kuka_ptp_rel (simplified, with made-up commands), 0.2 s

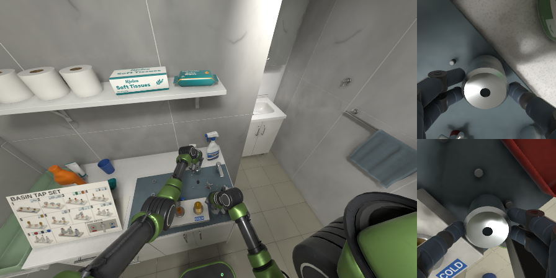R joints -12 -16 120 24 -73 140, 395 -114 974, 0 -1 -100, -63 -78 1, 46, tips 0 -32 146, 12 31 147, -12 32 147. L joints -21 39 49 21 -53 146, 690 -50 974, -1 1 -100, 67 -74 -1, 47, tips 0 32 146, 12 -31 147, -12 -32 146. Torso joints 781. Base. Camera 115 -17 1792, 71 -14 -69, -19 -98 0

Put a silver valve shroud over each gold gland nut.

R: GRIP(31.6)
R: SET_thumb({thumb_x 0.0, thumb_y 0.3, thumb_z -1.4})
R: SET_middle({middle_x 0.0, middle_y 1.5, middle_z -0.5})
L: GRIP(31.5)
L: SET_thumb({thumb_x 0.0, thumb_y -0.1, thumb_z -0.4})
L: SET_middle({middle_x 0.0, middle_y -0.9, middle_z 0.5})
